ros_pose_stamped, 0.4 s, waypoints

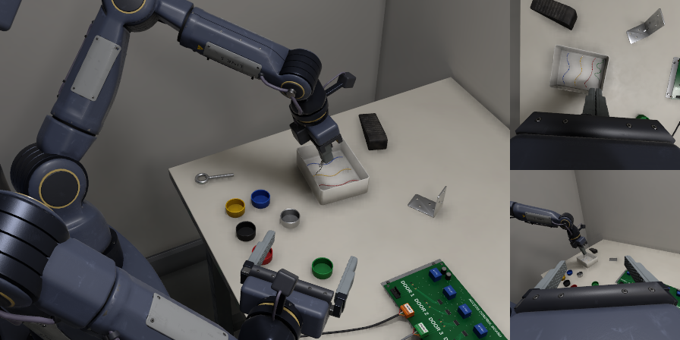R 334 -212 295, 75 64 -14, 64 -77 -5, 110. L 569 105 119, 28 -3 -96, -4 -100 2, 1. Camera 4 -724 1049, 32 64 -70, 88 -47 -3
right_pose: {position: {x: 0.3339, y: -0.2119, z: 0.2953}, orientation: {x: -0.714, y: -0.244, z: -0.611, w: 0.240}}
right_gripper: {position: 0.1100}
left_pose: {position: {x: 0.5686, y: 0.1049, z: 0.1190}, orientation: {x: 0.990, y: -0.019, z: 0.140, w: 0.011}}
left_gripper: {position: 0.0007}

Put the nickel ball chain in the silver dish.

right_pose: {position: {x: 0.3340, y: -0.2118, z: 0.2953}, orientation: {x: -0.714, y: -0.244, z: -0.611, w: 0.240}}
left_pose: {position: {x: 0.5623, y: 0.1027, z: 0.1172}, orientation: {x: 0.990, y: -0.027, z: 0.140, w: 0.012}}
left_gripper: {position: 0.0000}
